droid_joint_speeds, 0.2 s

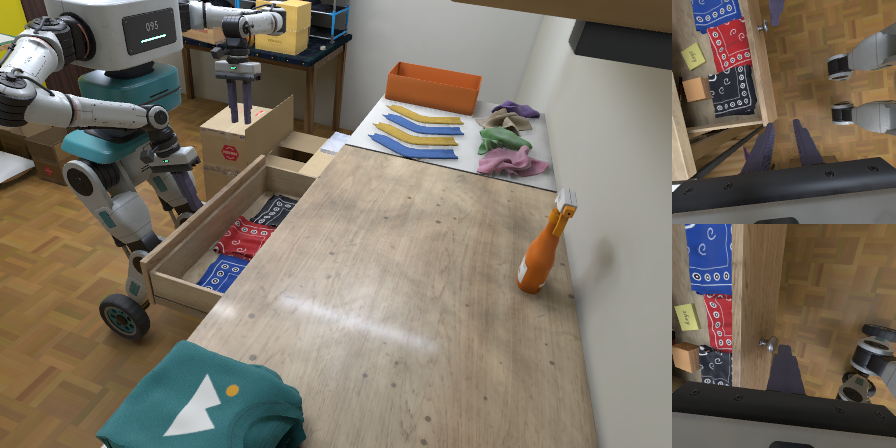R joints 84 60 -114 130 -129 62 -11, 394 -214 775, 31 9 -95, -95 -2 -31, 0. L joints 89 34 -83 121 86 -87 -2, 382 62 927, 11 -15 -98, -99 -2 -11, 34. Torso joints 329. Base. Camera 1062 -1040 1466, -24 78 -58, 93 35 9

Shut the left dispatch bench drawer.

[-0.22, -0.07, -0.05, -0.12, -0.39, -0.13, 0.15, 1.00, 0.00, 0.00, 0.00, 0.00, 0.00, 0.00, 0.00, 0.74, -0.001, 0.000, 0.000, 0.00]
